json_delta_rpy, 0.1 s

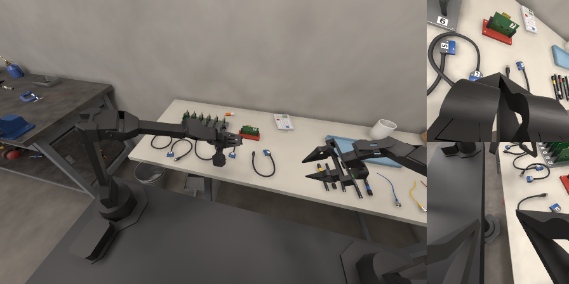R 270 -204 205, -2 71 -70, 99 12 10, 54. L 415 65 123, 61 -38 -69, -19 -92 34, 0. Camera -128 21 659, 69 18 -71, 26 -97 0

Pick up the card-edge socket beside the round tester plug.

{"left": {"position": {"x": 0.7, "y": 0.4, "z": -2.6}, "rotation": {"roll": 1.3, "pitch": 0.6, "yaw": 0.1}, "grip": 0.65}}
